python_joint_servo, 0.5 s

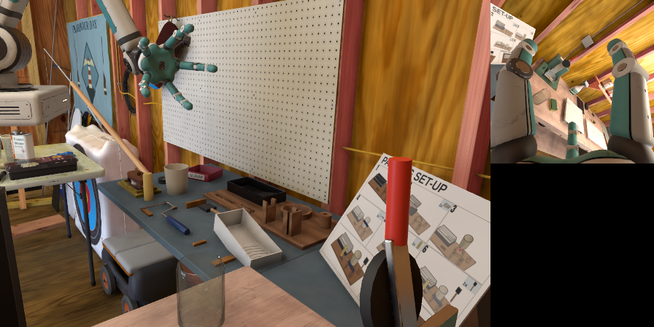R joints -1 16 139 -107 78 -114, 493 -225 463, 37 -93 -7, -93 -37 1, 158, tips 0 -90 147, 85 -28 147, 53 73 147, -53 73 147, -85 -28 147. Torso joints 866. Base. Camera 462 -1102 480, 20 94 -26, 98 -21 2
arm.servo_j([-0.019, 0.279, 2.430, -1.871, 1.359, -1.990])
arm.gripper.move(0.158)
arm.move_thumb(0.000, -0.090, 0.147)
arm.move_index(0.085, -0.028, 0.147)
arm.move_middle(0.053, 0.073, 0.147)
arm.move_ring(-0.053, 0.073, 0.147)
arm.move_little(-0.085, -0.028, 0.147)
torso.move(0.866)
base.move(0.000, 0.000, 0.000)

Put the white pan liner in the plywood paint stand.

arm.servo_j([-0.020, 0.284, 2.430, -1.871, 1.361, -1.986])
torso.move(0.823)
